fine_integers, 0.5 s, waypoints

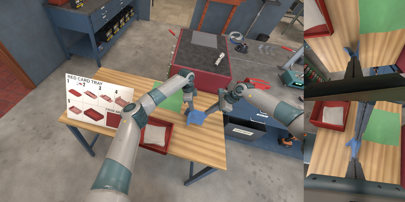R 776 -62 942, 0 33 -94, 100 3 1, 3. L 773 37 942, 0 -40 -92, 100 2 -1, 2. Base. Camera 181 186 1650, 62 12 -78, 29 -95 8
77602,-6228,94224,-20073,-20748,-3572,316,77308,3678,94223,19703,20218,-4270,173,0,0,0

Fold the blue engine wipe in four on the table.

73545,-8782,91111,-20464,-21517,-5157,107,73195,1188,91122,19416,19362,-2710,0,-10,1,1
